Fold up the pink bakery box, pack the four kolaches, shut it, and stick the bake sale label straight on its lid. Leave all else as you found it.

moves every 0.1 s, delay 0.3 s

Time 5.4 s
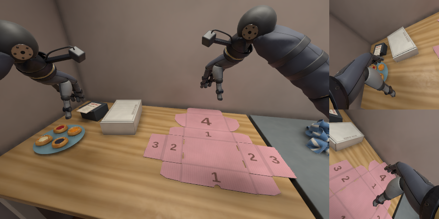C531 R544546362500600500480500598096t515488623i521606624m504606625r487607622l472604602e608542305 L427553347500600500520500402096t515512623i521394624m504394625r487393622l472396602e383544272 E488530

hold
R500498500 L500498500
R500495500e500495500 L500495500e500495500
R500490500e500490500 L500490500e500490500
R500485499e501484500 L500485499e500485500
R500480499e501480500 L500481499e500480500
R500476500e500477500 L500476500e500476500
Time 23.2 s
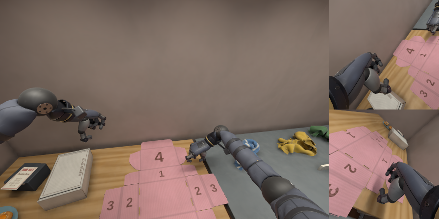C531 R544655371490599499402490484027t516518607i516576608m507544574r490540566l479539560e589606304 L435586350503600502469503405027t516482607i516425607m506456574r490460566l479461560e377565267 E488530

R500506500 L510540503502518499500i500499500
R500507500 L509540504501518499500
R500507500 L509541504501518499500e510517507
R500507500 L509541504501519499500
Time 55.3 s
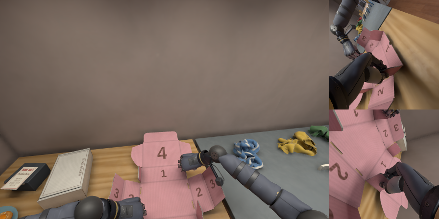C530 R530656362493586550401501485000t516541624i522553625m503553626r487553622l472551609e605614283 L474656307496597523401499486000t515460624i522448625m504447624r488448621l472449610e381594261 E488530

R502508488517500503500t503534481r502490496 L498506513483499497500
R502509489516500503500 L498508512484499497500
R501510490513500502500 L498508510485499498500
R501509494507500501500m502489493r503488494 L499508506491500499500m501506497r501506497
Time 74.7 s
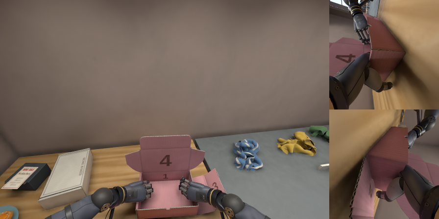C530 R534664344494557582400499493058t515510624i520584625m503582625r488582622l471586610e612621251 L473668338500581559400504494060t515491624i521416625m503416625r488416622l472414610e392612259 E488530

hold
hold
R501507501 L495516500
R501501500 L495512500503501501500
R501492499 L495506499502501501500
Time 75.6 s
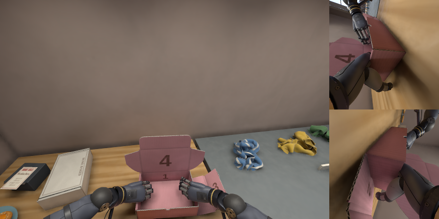C530 R534662343494557582400500492062t515508624i521585625m503585625r488586622l472588609e613620249 L473667337500582557400503495062t515492624i521415625m503415625r487414622l472412609e392611258 E488530

R508475492482499500500 L503470497489500499500
R509483493481499500500 L503474498488500499500
R508488494481499501500 L503478497488500499500
R509490494481500501500 L505480497488500499500
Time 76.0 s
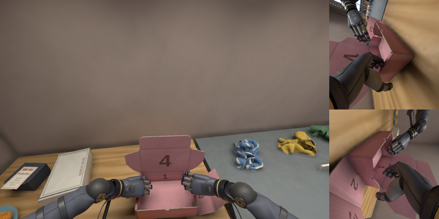C530 R536647339491567573400498491062t515508624i521585625m503585625r488586622l472588609e618614251 L472657335500587549400503495062t515492624i521415625m503415625r487414622l472412609e389606260 E488530

R512491494481501502500e506486513 L509482498488500499500
R517492495481501503500e507486508 L514486500488501499500
R525495498482503504500e509484502 L520491501488501499500
R533497500483505505500e511482495 L526495503488500500500
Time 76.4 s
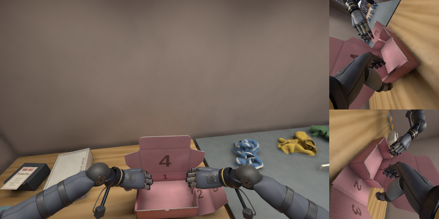C531 R539643336490583554401495491062t515508624i521585625m503585625r488586622l472588609e624605259 L474648333502594534400504494062t515492624i521415625m503415625r487414622l472412609e389601266 E488530

R544501502486508507500e512483485 L531499504488500500500
R552504504488511509500e510489478 L533504504489500499500
R556506505489512510500 L531513503490501499500
R554508505490512509500 L525520503492501499500
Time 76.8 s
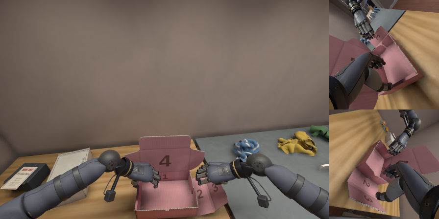C531 R549640333487594531401487498062t515508624i521585625m503585625r488586622l472588609e628598260 L482644333503598517400504494062t515492624i521415625m503415625r487414622l472412609e397599275 E488530

R547516505491511507500 L514526502495500500500
R536523504492508506500 L505529501
R519528502 L500526500
R506527500499501500500 L499519500
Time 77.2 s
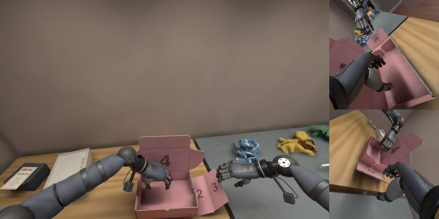C530 R572642335477596518405474517062t515508624i521585625m503585625r488586622l472588609e630596251 L495648334504600502400504495062t515492624i521415625m503415625r487414622l472412609e409601283 E488530

R500519500 L499512500
R499510500 L500506500
hold
R500501500
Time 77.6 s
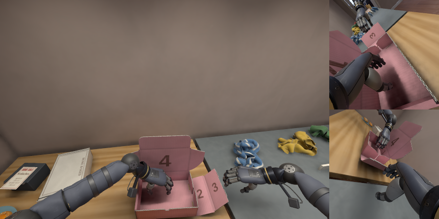C531 R582654336473595513408470526062t515508624i521585625m503585625r488586622l472588609e627601249 L496659334503600500400503494062t515492624i521415625m503415625r487414622l472412609e413606282 E488530

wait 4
L500500499
L499500498
hold
hold
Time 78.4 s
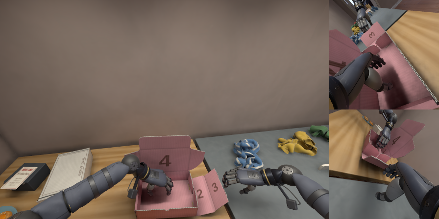C531 R582656336473595513408471526062t515508624i521585625m503585625r488586622l472588609e626603250 L496660334503600500400503494062t515492624i521415625m503415625r487414622l472412609e413606281 E488530

hold
R499504499e501498500 L500512502
R497507499499501500500 L500523504499501500500
R494510499499501501500 L501523503
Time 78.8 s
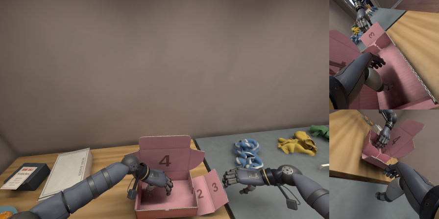C531 R582656336473595513408471526062t515508624i521585625m503585625r488586622l472588609e626603250 L496660334503600500400503494062t515492624i521415625m503415625r487414622l472412609e413607281 E488530

R489509500501500502500 L501516501
R483505500502497503500 L500510499
R477499501503495504500 L498511498
R476492504504493506500 Lt500498500
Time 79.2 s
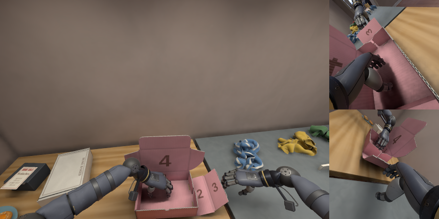C530 R581658335473596513408471527062t515508624i521585625m503585625r488586622l472588609e626603250 L496667335503600499400503495062t515492624i521415625m503415625r487414622l472412609e416609281 E488530

R476486504505492509500 Lt500497500
R477483505505491510500
R476484504505491510500 L498510499500501498500t500497501
R475487504505491510500m501500500
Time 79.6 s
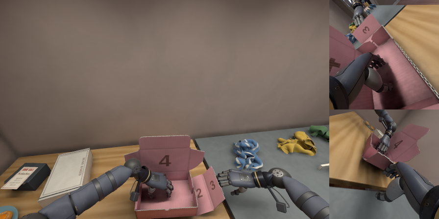C530 R571658336466593515409464519062t515508624i521585625m503585625r488586622l472588609e623608252 L496668336502600500400502495064t515494624i521415625m503415625r487414622l472412609e417609282 E488530

R474489504504491509500
R472492505504491508500 Lt499496501
R471495504504492507500m500501500
R470498504503493506500e486510513
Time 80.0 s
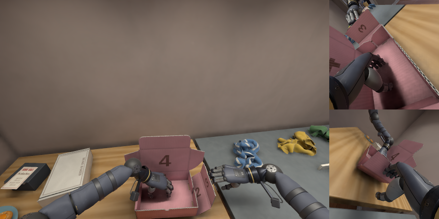C530 R562651338453586517413451506062t515508624i521585625m503585625r488586622l472588609e618613256 L496668336502600500400502496064t516493624i521415625m503415625r487414622l472412609e417609282 E488530

R469501503502494504500 Lt498496500
R469504503502495502500 Lt498495500
R470507502502497501500i501502500
R474508501501499499500
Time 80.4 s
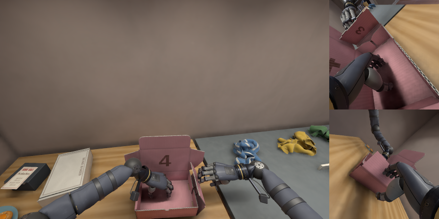C530 R548648339440579515420441490062t515508624i521584625m504586625r488586622l472588609e612619262 L496668336502600500400502496063t516493625i521415625m503415625r487414622l472412609e417609282 E488530

R479509500501500496500
R483510500500500495500i500501500
R488509501500501495500 Lt497495500
R493505502
